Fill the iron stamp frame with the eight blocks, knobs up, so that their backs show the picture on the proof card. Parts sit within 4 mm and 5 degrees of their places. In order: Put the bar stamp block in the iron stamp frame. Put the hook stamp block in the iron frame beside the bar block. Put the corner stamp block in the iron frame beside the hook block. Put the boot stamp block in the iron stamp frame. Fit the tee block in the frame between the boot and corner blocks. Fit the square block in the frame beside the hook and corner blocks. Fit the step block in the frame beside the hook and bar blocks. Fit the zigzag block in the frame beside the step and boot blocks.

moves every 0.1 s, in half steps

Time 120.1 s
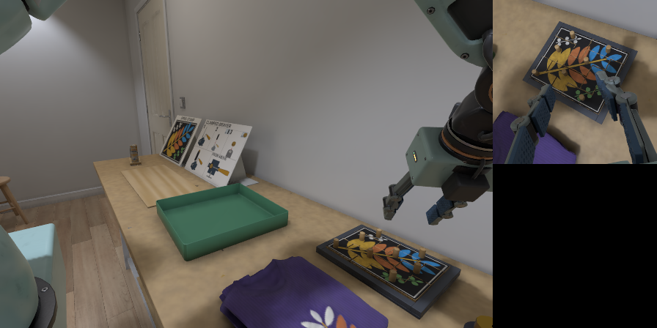C515 R573548352516580558596499474060e495435315

done
